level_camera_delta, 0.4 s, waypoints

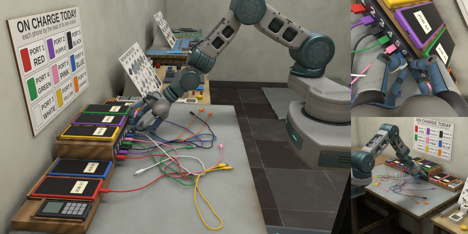R -147 474 944, -75 65 -6, -10 -2 99, 27, tips 0 -25 157, 16 0 154, 0 21 156, -20 0 156. Base. Camera 530, 0 42 91, 100 0 0

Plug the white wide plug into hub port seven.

R504493497512493504514t500494501i520500504m500508501r490500502 B500500500
